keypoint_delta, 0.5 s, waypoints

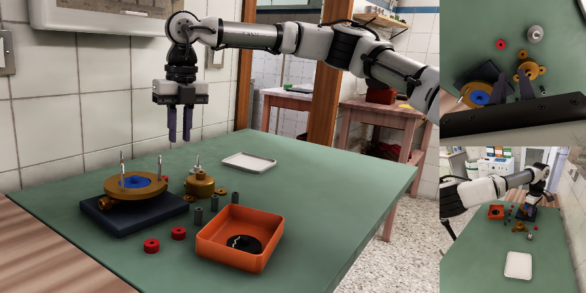R -78 199 733, 0 100 -1, 89 1 45, 21. Base. Camera 1183, 2 29 96, 100 -5 0

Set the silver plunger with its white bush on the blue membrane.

R539541572501501496498501502 B500500500
